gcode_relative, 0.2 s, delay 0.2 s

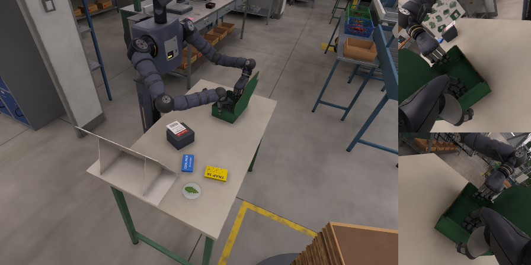R 493 1 863, 0 2 -100, -2 100 2, 34, tips 15 22 124, 21 71 125, 4 71 125, -13 72 122, -28 74 110. L 500 231 861, 0 10 -100, 9 99 10, 38, tips 15 -22 124, 23 -80 126, 4 -71 125, -13 -72 122, -28 -75 109. Base. Camera 913 -1082 1721, -35 65 -68, 86 50 4

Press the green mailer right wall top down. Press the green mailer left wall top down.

T1 G91 G1 X5.4 Y-12.5 Z9.3 A-0.5 B0.0 C-1.2 S34.1
T2 G91 G1 X5.6 Y10.8 Z9.1 A-1.4 B0.0 C1.3 S34.0
